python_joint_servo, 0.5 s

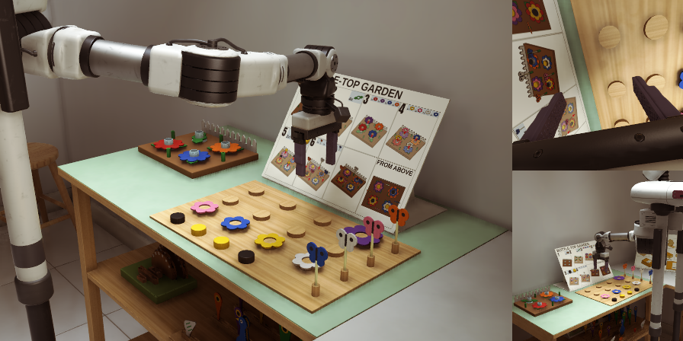R joints 76 85 -96 86 -95 84 -72, 718 -318 117, 0 -1 -100, -99 14 0, 87. Torso joints 682. Base. Camera -360 -993 601, 73 57 -37, 61 -79 0
arm.servo_j([1.332, 1.490, -1.670, 1.492, -1.657, 1.467, -1.258])
arm.gripper.move(0.087)
torso.move(0.682)
base.move(0.000, 0.000, 0.000)

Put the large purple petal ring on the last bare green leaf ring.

arm.servo_j([1.436, 1.491, -1.668, 1.266, -1.639, 1.456, -1.210])
